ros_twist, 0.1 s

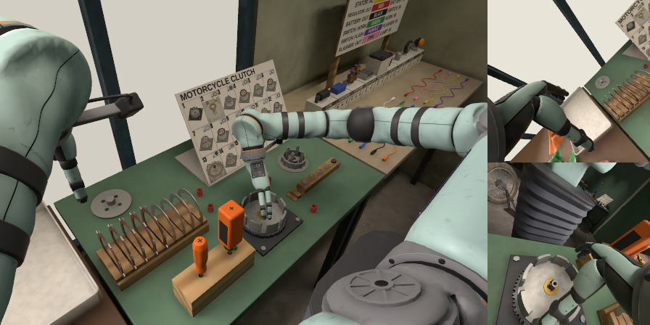R 422 -54 89, -13 -14 -98, -76 65 1, 81, tips 13 -27 94, 17 106 92, 3 101 96. L 445 359 418, 0 0 -100, -100 0 0, 81, tips 13 10 103, 18 -89 104, 3 -89 105. Base. Camera 77 412 709, 52 -56 -65, -70 -72 6

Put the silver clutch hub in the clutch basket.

right_twist: {linear: {x: 0.000, y: 0.000, z: 0.000}, angular: {x: 0.00, y: 0.00, z: 0.00}}
right_gripper: {position: 0.081}
right_thumb: {thumb_x: 0.000, thumb_y: 0.000, thumb_z: 0.000}
right_index: {index_x: 0.000, index_y: 0.000, index_z: 0.000}
right_middle: {middle_x: 0.000, middle_y: 0.000, middle_z: 0.000}
left_twist: {linear: {x: 0.000, y: 0.000, z: 0.000}, angular: {x: 0.00, y: 0.00, z: 0.00}}
left_gripper: {position: 0.081}
left_thumb: {thumb_x: 0.000, thumb_y: 0.000, thumb_z: 0.000}
left_index: {index_x: 0.000, index_y: 0.000, index_z: 0.000}
left_middle: {middle_x: 0.000, middle_y: 0.000, middle_z: 0.000}
cmd_vel: {linear: {x: 0.000, y: 0.000}, angular: {z: 0.00}}
